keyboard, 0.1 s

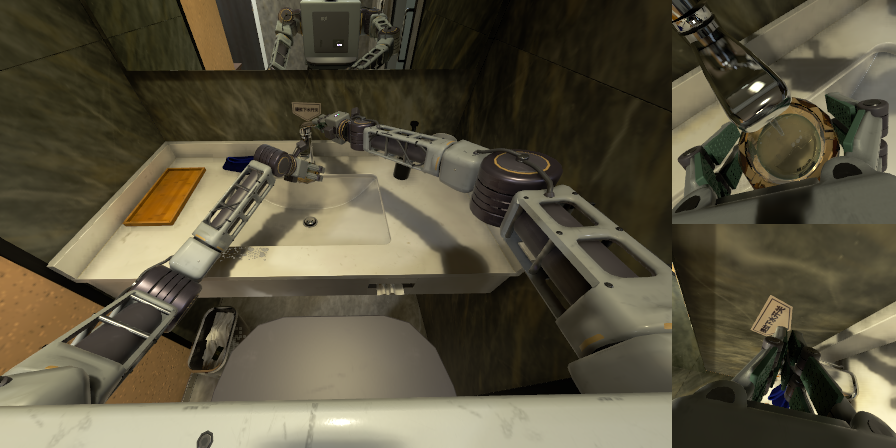R -54 361 808, -57 19 80, 25 97 -5, 5. L -104 494 700, 31 64 71, 92 0 -39, 103. Camera 541, 0 75 66, 100 0 0

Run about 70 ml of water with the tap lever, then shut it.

R> x5 L> x17
